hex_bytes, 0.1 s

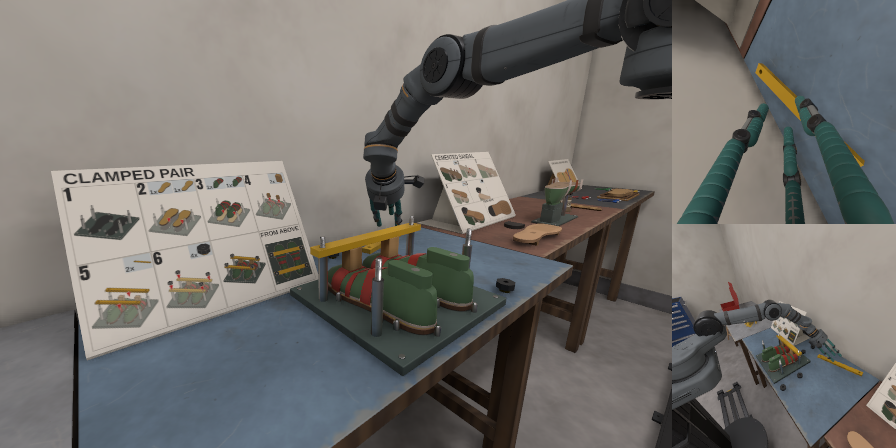R 165 234 936, 20 74 64, 67 37 -64, 49. Base. Camera 311, 0 26 97, 100 0 0

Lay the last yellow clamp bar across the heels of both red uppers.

7FF80180E8008008009D3800800800
